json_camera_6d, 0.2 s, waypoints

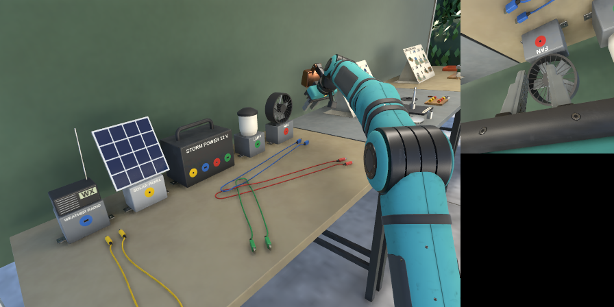R 326 -194 1154, -23 43 87, -90 24 -36, 27. Camera 500, -9 -92 -39
{"arm": {"position": [0.326, -0.194, 1.154], "rotation": [0.365, 0.870, -0.332, -0.902, 0.243, -0.357], "gripper": 0.027}}

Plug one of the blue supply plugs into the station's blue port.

{"arm": {"position": [0.326, -0.177, 1.170], "rotation": [0.235, 0.908, -0.346, -0.967, 0.181, -0.181], "gripper": 0.027}}
